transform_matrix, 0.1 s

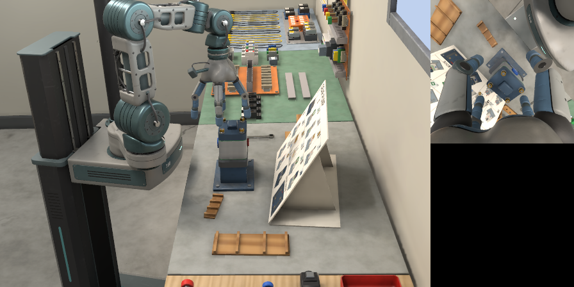R 319 70 1039, 2 -10 -99, -21 97 -10, 122, tips 0 -64 164, 77 0 163, 0 76 163, -77 0 163. Base. Camera 767 -1436 1713, -27 86 -44, 96 27 -5
matrix: -0.977 -0.211 0.021 0.319 -0.212 0.972 -0.103 0.070 0.001 -0.105 -0.995 1.039; gripper: 0.122; thumb: 0.000 -0.064 0.164; index: 0.077 0.000 0.163; middle: 0.000 0.076 0.163; ring: -0.077 0.000 0.163
base: 0.000 0.000 0.000

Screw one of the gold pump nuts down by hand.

gripper: 0.076; thumb: 0.000 -0.034 0.163; index: 0.057 0.000 0.165; middle: 0.000 0.057 0.165; ring: -0.057 0.000 0.165
